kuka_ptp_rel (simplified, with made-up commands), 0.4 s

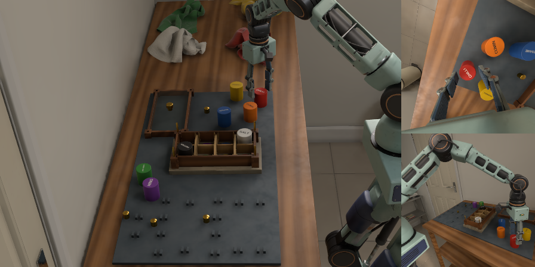R joints 33 49 -33 86 30 54 -16, 358 -461 77, 0 0 -100, 85 52 0, 60. Torso joints 388. Base. Camera 548 1333 1261, 1 -80 -60, -100 4 -7

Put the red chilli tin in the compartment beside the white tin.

PTP_REL {A1 0.01, A2 -0.05, A3 0.02, A4 0.16, A5 0.01, A6 -0.06, A7 -0.07}
GRIP(34.9)
